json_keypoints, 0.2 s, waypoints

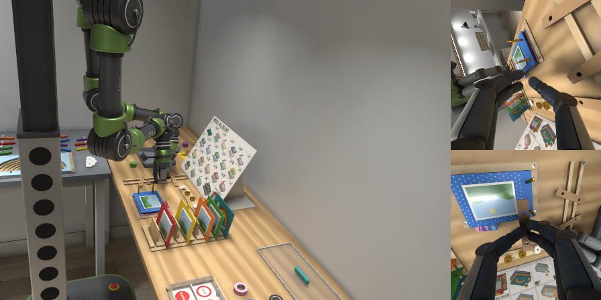R 302 10 895, 0 24 -97, 0 97 24, 2, tips 0 -10 144, 12 10 146, -12 10 146. L 343 101 884, -48 -72 -50, 46 29 -84, 7, tips 0 13 146, 12 -12 146, -12 -11 147. Base. Camera -90 -1306 1629, 42 82 -39, 91 -40 12
{"right": {"points": [302.3, -18.6, 1011.4, 302.5, -0.5, 892.3, 302.4, 21.2, 897.6], "thumb": [0.0, -9.7, 144.4], "index": [11.5, 9.8, 145.8], "middle": [-11.5, 9.6, 146.0]}, "left": {"points": [400.1, 188.0, 944.1, 349.1, 105.2, 872.5, 336.8, 97.5, 895.1], "thumb": [0.0, 12.8, 145.9], "index": [11.5, -11.5, 146.3], "middle": [-11.5, -11.0, 146.6]}, "base": [0.0, 0.0, 0.000]}

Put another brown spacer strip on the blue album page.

{"right": {"points": [283.2, -7.9, 1008.4, 283.2, 10.8, 889.5, 283.1, 30.3, 894.2], "thumb": [0.0, -0.7, 140.5], "index": [11.5, 2.9, 142.8], "middle": [-11.5, 2.6, 142.9]}, "left": {"points": [400.0, 188.2, 944.0, 349.1, 105.5, 872.2, 336.6, 97.7, 895.3], "thumb": [0.0, 13.4, 145.9], "index": [11.5, -11.6, 146.3], "middle": [-11.5, -10.7, 146.6]}}
